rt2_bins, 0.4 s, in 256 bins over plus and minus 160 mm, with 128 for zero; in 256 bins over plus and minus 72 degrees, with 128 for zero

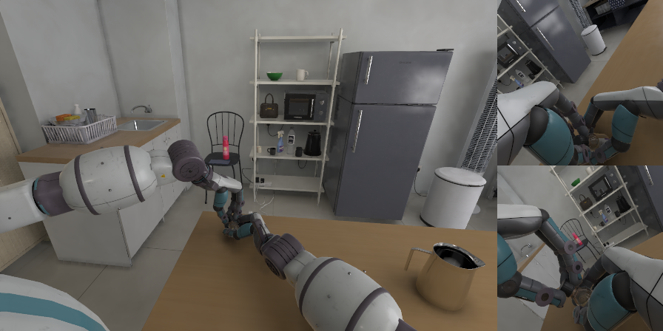R 548 614 27, -46 80 -39, 87 50 0, 0, tips 20 48 150, 30 66 151, 7 65 149. L 550 609 83, 2 0 -100, -98 -18 -2, 12, tips 22 -39 152, 32 -73 154, 5 -69 155. Camera 207 73 530, 57 72 -40, 79 -62 0

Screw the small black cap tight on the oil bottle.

0 126 129 129 128 128 128 255 125 112 134 128 138 132 128 130 129 130 127 130 128 128 128 255 131 145 134 130 114 134 127 120 132
